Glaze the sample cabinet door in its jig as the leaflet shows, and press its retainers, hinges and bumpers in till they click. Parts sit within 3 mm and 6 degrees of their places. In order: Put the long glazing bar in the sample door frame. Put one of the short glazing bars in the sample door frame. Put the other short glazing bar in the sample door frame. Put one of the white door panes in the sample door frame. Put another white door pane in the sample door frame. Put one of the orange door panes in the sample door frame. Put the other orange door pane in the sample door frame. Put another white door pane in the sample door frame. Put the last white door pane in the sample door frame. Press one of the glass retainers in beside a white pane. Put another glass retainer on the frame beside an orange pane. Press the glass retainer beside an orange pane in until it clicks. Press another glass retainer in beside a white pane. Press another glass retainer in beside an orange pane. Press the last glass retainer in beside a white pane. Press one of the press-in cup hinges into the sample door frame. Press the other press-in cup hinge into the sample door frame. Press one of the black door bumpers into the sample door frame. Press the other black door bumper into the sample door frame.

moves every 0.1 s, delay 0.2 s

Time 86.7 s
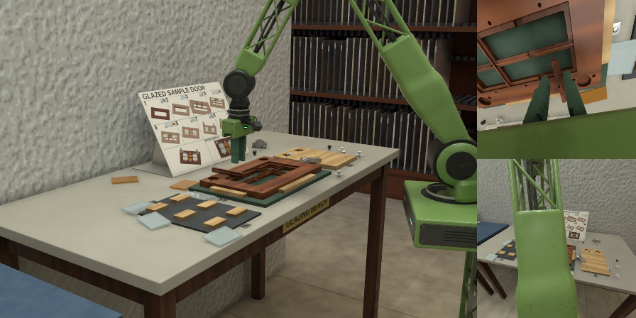C514 R499609659499600501444501417025e563449648

hold
hold
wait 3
R500504500500501500500
R500508500
R499512500500501500500
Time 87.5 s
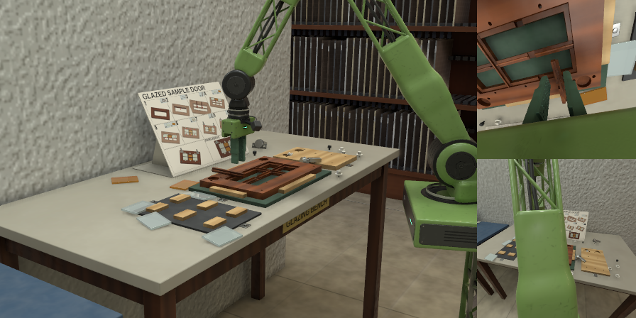C514 R499609659499600500444500417025e563449648

R500513501500501500500
R500515501
R500516500
R500514499
R500510500
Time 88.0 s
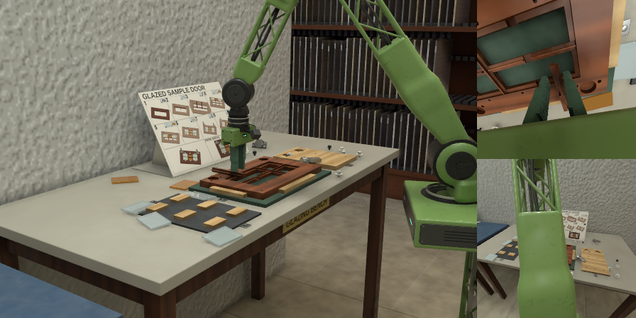C514 R499616660499600500442500418025e558452649

R500506500
R500503500
R500501500
R500500500500500500484
R500500500
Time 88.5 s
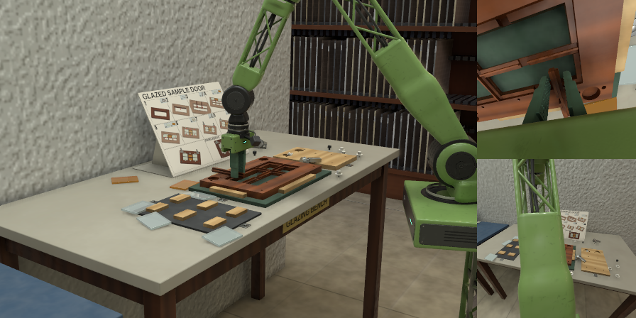C514 R499620660499600500442500418025e554455650

hold
hold
hold
hold
R499499501501500502500
R499498501503499504500
